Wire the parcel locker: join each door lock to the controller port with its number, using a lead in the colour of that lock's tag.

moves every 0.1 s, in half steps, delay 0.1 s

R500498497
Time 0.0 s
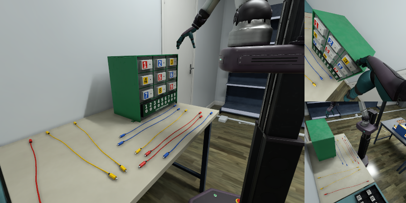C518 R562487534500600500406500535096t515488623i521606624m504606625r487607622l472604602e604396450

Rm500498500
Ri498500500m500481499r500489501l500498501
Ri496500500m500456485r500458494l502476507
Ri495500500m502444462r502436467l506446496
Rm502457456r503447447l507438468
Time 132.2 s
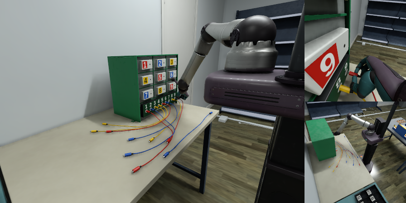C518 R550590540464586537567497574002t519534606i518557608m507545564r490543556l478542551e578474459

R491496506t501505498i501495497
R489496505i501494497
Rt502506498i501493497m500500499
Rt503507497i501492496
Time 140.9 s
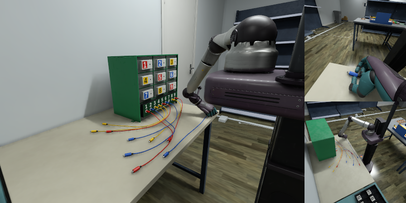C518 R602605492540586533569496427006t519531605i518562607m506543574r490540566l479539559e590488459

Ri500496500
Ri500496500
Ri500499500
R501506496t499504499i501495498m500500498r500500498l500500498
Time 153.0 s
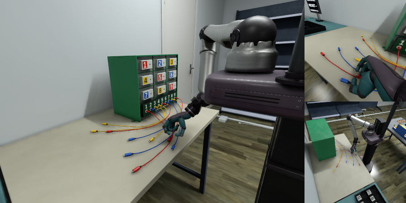C518 R522593402476585454409497542012t517528606i517566608m506543574r490540566l479539560e576476459

R519502484
hold
hold
hold
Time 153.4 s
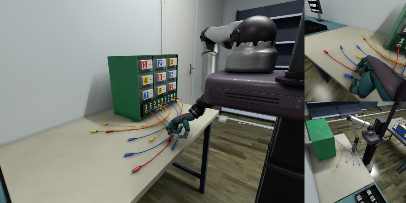C518 R525594400476585454409497542012t517528606i517566608m506543574r490540566l479539560e578479460

hold
R501500498
hold
R503502500
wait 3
R493510490
R486520482502498501500
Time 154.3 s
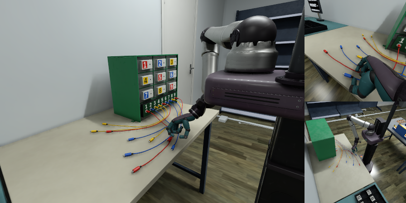C518 R525594400476585454409497542012t517528606i517566608m506543574r490540566l479539560e578479460

R476530475
R476536475
R481538479
R488536486
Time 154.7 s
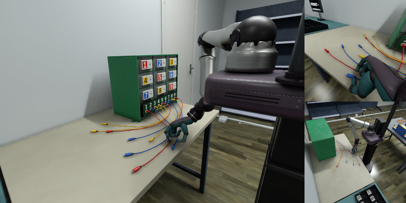C518 R522598397476585454409496541012t517528606i517566608m506543574r490540566l479539560e574485460

R495530494
R498524496
R501520498
R501516498
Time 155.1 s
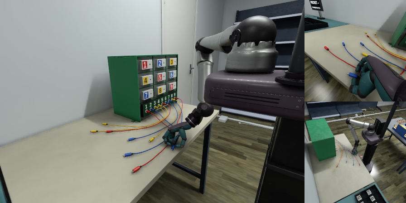C518 R521603395476585454409496541012t517528606i517566608m506543574r490540566l479539560e572491460

hold
R501510498
R501508498t500504501i501495500
R501508498500500500500t499504501
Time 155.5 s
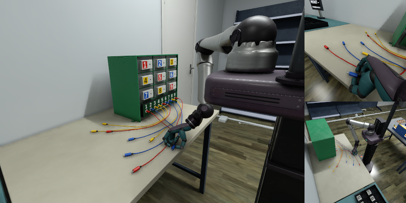C518 R521605395476586454409496541011t518528605i517566608m506543574r490540566l479539560e572492460

Ri501495500
Ri500495500
Rt498502501i500495500
Rt498498501i500495500
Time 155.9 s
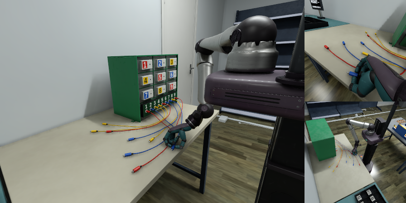C518 R521605395476586455409496541005t519532606i518561608m506543574r490540566l479539560e572492460

Rt499497501i501495500
Rt498498501i500499500
Rt499503499i501497498m500500499l500500499
Rt499507498i501494496m500500497r500500497l500500497
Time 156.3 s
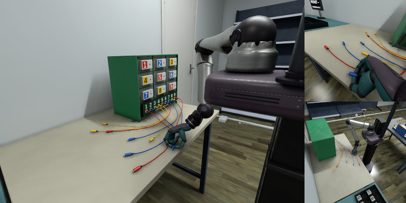C518 R520605395475586455409496541004t519532606i519557608m506543574r490540566l479539560e572492460

Rt500509497i502491495l501500497
Rt500508497m500500497
Rt500508497m500500497r500500497l501501497
Ri501491496m500500497r500500497
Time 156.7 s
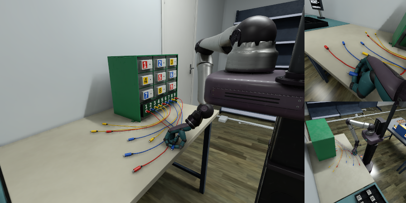C518 R520605395476586455409496541001t519534605i519557607m506544571r490540563l479539557e572493460

Rt499508497m500500497
R502506497498500499500m500500497r500500497l500500498
hold
Rt500509496m500500497r500501497l500500498
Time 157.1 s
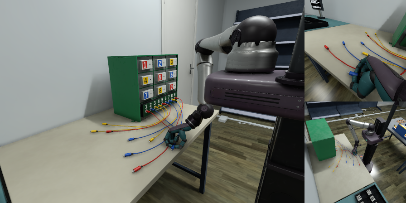C518 R520605395476586455409496541001t519535605i519557608m507544567r490540561l479540554e572492460

R501504498
R501494498m500501497r500501498l500501498
R501482498e509484501
R499468502i502490495r500501498
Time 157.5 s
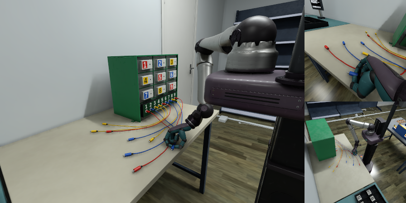C518 R520604395476586454409496541001t519535606i519557608m507544564r490541558l479541552e571492460

R491458509t500506498i501493497m500501499l500501499
R477444518t500503499i501495498
R465432531500504500500r499501500
R460416552500516500500t500504498m500500501
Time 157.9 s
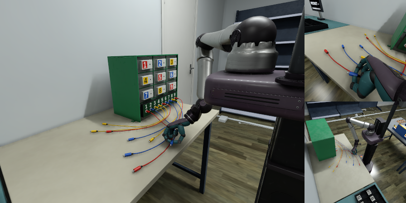C518 R518597397476586454409496541002t518534606i519557608m507545562r490542556l478542551e572486460

R463404572500534500500l500500501
R475402583500552500500
R487406587500566500500
R496414588502572501500t500505498i501494497
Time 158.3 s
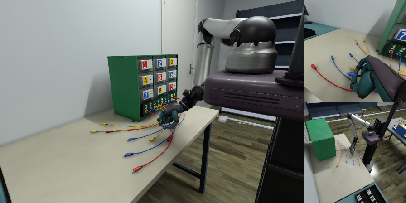C518 R512583409468586460418497558002t518534606i519557608m506545563r489543557l478542551e573469458

R500418589502576501500t500506497i501493496l501500500
R502420590502576501500t500507497i501492496
R502422590500578500500t501508496i501491495m500500499
R503428588500578500500t501509496r500501499l500500499e490428466
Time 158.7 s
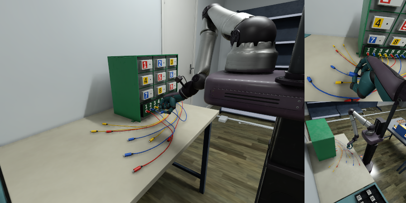C518 R511569424454586476449496586002t518534606i519556608m506545563r489543557l478542551e576455453

R504438587500578500500i502490494
R507450586500576500500
R511464584500576500500
R512478583501578498500
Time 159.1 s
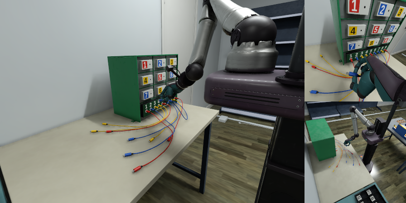C518 R512559440448586497490497599002t518534606i522556608m507545562r490543556l478542551e574444448

R515492582501578498500i498492495
R516504581501576498500t502510495i499491495e462516505
R517512579501574498500e469528512
R512516575500570500500i501491495
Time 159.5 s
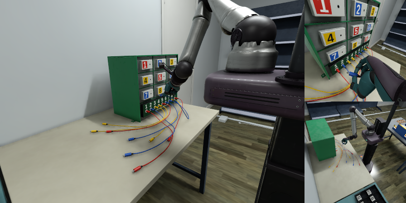C518 R514558454452586519532497595002t518534606i520556608m507545562r490543556l478542551e568442446

R505518572500562500500t501507496i499493496
R486518571500550500500t501505498i499496498
R467516570500536500500
R452512567500522500500m500500501l501500501
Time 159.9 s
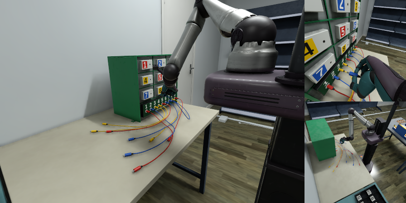C518 R514561467461586534561497579002t518534606i518556608m507545562r490543556l478542551e564447448

R446510557500512500500r500499500e473530507
R453506545e478524506
R463504530e484520506
R479500519
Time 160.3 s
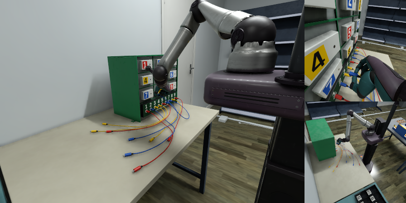C518 R506563476464586536567497574002t518534607i519557608m506545563r490543556l478542551e559451449

hold
hold
hold
hold
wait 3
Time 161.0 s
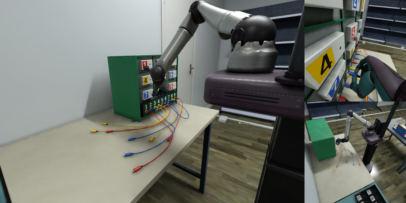C518 R504563478464586537567497574002t518534607i519557608m506545563r490543556l478542551e558452450

hold
R495498504
R487498511
R483498513
R486498512
R491498509
